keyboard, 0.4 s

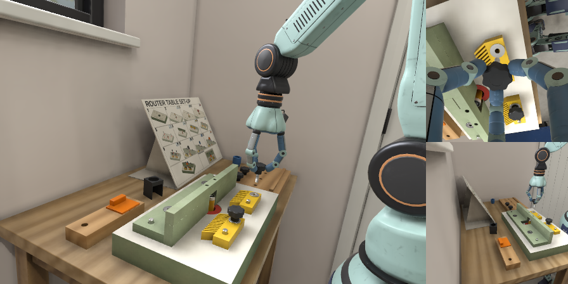R 139 193 615, 0 100 1, 32 1 -95, 30, tips 0 -22 146, 19 12 146, -21 11 146. Base. Camera 312, 2 23 97, 99 -10 0

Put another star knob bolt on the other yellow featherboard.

> f7 s3 q1 x15
